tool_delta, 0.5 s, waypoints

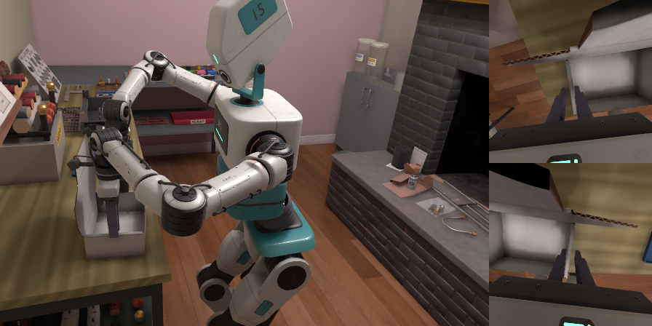R -356 647 1124, -1 100 0, -20 0 98, 21. L -308 647 892, 0 100 0, -20 -1 98, 21. Base. Camera 1559, 3 43 90, 100 -7 0

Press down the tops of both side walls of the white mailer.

R500509513500500500500 L500491513500500500500 B500500500
